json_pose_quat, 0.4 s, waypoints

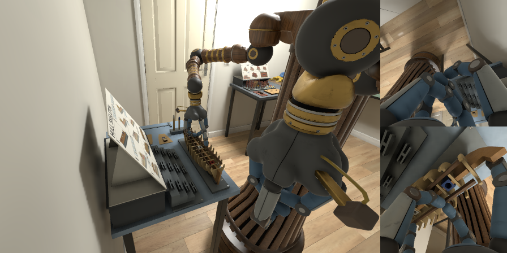R 420 -236 100, -1 19 -98, -100 -1 1, 0, tips 0 -9 163, 116 0 177, 0 9 163, -116 0 177. L 581 411 357, -1 0 -100, 94 35 -1, 3, tips 0 15 165, -25 0 113, -1 -7 177, 15 0 151. Base. Camera 812 545 645, -36 -80 -49, -92 39 4
{"right": {"position": [0.420, -0.236, 0.100], "rotation": [0.066, -0.706, 0.702, 0.071], "gripper": 0.000, "thumb": [0.000, -0.009, 0.163], "index": [0.116, 0.000, 0.177], "middle": [0.000, 0.009, 0.163], "ring": [-0.116, 0.000, 0.177]}, "left": {"position": [0.581, 0.411, 0.357], "rotation": [0.004, -0.571, -0.821, 0.001], "gripper": 0.003, "thumb": [0.000, 0.015, 0.165], "index": [-0.025, 0.000, 0.113], "middle": [-0.001, -0.007, 0.177], "ring": [0.015, 0.000, 0.151]}, "base": [0.000, 0.000, 0.000]}

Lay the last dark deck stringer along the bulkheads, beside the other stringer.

{"right": {"position": [0.420, -0.238, 0.091], "rotation": [0.052, -0.707, 0.703, 0.055], "thumb": [0.000, 0.002, 0.154], "index": [0.115, 0.000, 0.177], "middle": [0.000, -0.009, 0.148], "ring": [-0.115, 0.000, 0.177]}, "left": {"gripper": 0.004, "thumb": [0.000, 0.016, 0.166], "index": [-0.026, 0.000, 0.113], "middle": [0.000, -0.008, 0.177], "ring": [0.018, 0.000, 0.149]}}
